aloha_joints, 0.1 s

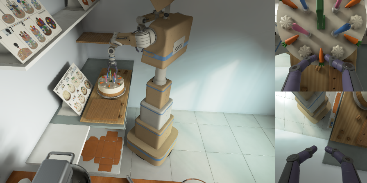R joints 87 23 -95 104 -84 -5 127, 359 -177 1110, 1 1 -100, 72 69 1, 19, tips 0 -18 146, 0 17 146. L joints 77 -7 -131 39 -64 20 -1, 429 179 973, -10 15 -98, 82 57 0, 18, tips 0 17 146, 0 -17 147. Torso joints 743. Base. Camera -593 1195 1893, 45 -64 -62, -80 -59 3
[1.343, -0.131, -2.284, 0.677, -1.121, 0.346, -0.015, 0.14, 0.000, 0.017, 0.146, 0.000, -0.017, 0.147, 1.519, 0.406, -1.662, 1.815, -1.467, -0.082, 2.213, 0.15, 0.000, -0.018, 0.146, 0.000, 0.017, 0.146, 0.743, 0.000, 0.000, 0.000]

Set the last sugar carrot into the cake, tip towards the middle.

[1.343, -0.130, -2.284, 0.678, -1.121, 0.346, -0.015, 0.16, 0.000, 0.018, 0.146, 0.000, -0.018, 0.147, 1.519, 0.406, -1.662, 1.815, -1.467, -0.081, 2.213, 0.15, 0.000, -0.018, 0.146, 0.000, 0.017, 0.146, 0.743, 0.000, 0.000, 0.000]
